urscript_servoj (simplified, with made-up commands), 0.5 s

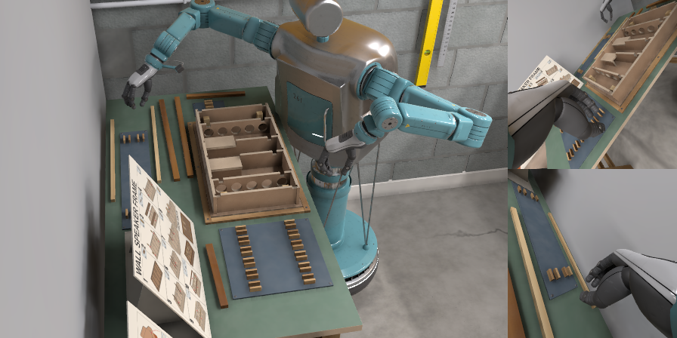R joints 132 87 -119 117 59 -53 43, 535 -429 97, 19 -6 -98, 98 -4 19, 20, tips 15 29 125, 21 64 126, 4 64 125. L joints 140 88 -106 119 113 -73 -17, 422 333 174, 0 0 -100, -64 77 0, 22, tips 15 -28 125, 21 -65 126, 4 -65 125. Torso joints 217. Base. Camera 1522 1116 1197, -56 -56 -61, -71 70 1
right: servoj([2.3019, 1.5131, -2.0766, 2.0392, 1.0256, -0.9174, 0.7498])
right: rq_move(201)
right: set_thumb([0.015, 0.029, 0.125])
right: set_index([0.021, 0.064, 0.126])
right: set_middle([0.004, 0.064, 0.125])
left: servoj([2.4439, 1.5322, -1.8547, 2.0731, 1.9690, -1.2717, -0.2996])
left: rq_move(196)
left: set_thumb([0.015, -0.028, 0.125])
left: set_index([0.021, -0.065, 0.126])
left: set_middle([0.004, -0.065, 0.125])
set_torso([0.217])
set_base([0.000, 0.000, 0.0000])

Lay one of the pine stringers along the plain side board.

right: servoj([2.1456, 1.3393, -2.0987, 1.8993, 0.6764, -0.9960, 1.3333])
right: rq_move(202)
left: set_index([0.021, -0.066, 0.126])
